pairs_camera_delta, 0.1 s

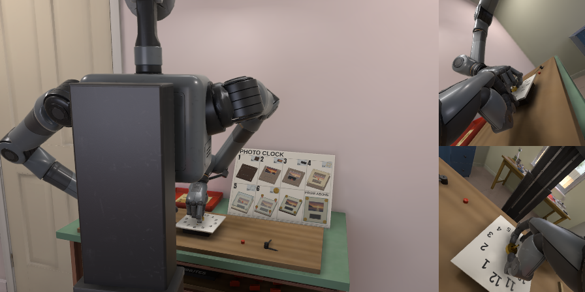R -71 269 1293, 0 98 21, -25 21 -95, 9, tips 17 28 107, 25 63 108, 6 45 64, -14 43 57. L -165 271 1282, 61 76 24, -78 62 3, 0, tips 23 -44 81, 23 -47 124, 6 -44 75, -13 -40 66. Base. Camera 1406, 1 -98 -21

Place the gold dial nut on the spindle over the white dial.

R: position x=+1 y=+1 z=+2 rotation rx=-0.3 ry=+27.3 rz=+6.3 grip=-9 thumb thumb_x=+2 thumb_y=+8 thumb_z=-3 index index_x=-1 index_y=-9 index_z=-5 middle middle_x=+0 middle_y=+0 middle_z=+0 ring ring_x=+0 ring_y=+0 ring_z=+0 | L: position x=+0 y=+0 z=+0 thumb thumb_x=+0 thumb_y=+0 thumb_z=+0 index index_x=+0 index_y=-1 index_z=+0 middle middle_x=+0 middle_y=+0 middle_z=+0 ring ring_x=+0 ring_y=+0 ring_z=+0 | base forward=+0 left=+0 turn_left=+0.0
